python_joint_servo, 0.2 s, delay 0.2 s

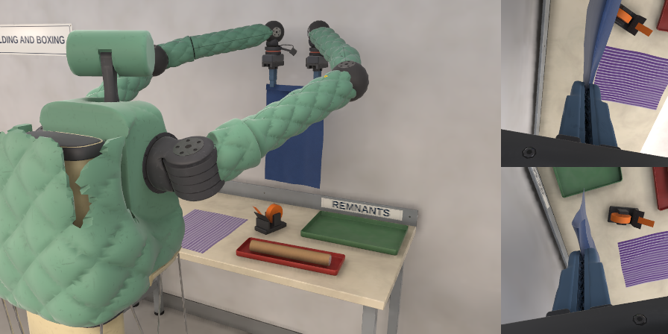R joints 112 29 -93 64 -76 105 -54, 950 -218 581, -1 0 -100, -100 0 1, 3. L joints 115 10 -99 55 112 -100 -45, 949 -24 582, 0 0 -100, -100 0 0, 3. Torso joints 727. Base. Camera -802 -899 799, 84 47 -28, 49 -87 -1
right.servo_j([1.958, 0.505, -1.623, 1.118, -1.330, 1.837, -0.936])
right.gripper.move(0.003)
left.servo_j([2.006, 0.175, -1.728, 0.962, 1.960, -1.744, -0.783])
left.gripper.move(0.003)
torso.move(0.727)
base.move(0.000, 0.000, 0.000)

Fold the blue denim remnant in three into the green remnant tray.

right.servo_j([1.959, 0.504, -1.623, 1.118, -1.330, 1.837, -0.935])
right.gripper.move(0.005)
left.servo_j([2.007, 0.177, -1.727, 0.964, 1.960, -1.744, -0.783])
left.gripper.move(0.005)
base.move(0.001, -0.098, -0.002)
